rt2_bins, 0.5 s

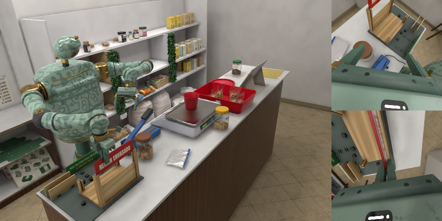R 595 -248 233, 0 -1 -100, 100 0 0, 4. L 388 90 306, 31 -62 -72, -90 -45 0, 110. Base. Camera 1422 -816 942, -56 70 -44, 79 61 -5

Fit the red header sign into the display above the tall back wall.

0 129 128 94 128 128 128 254 128 128 128 128 128 128 0 128 128 128
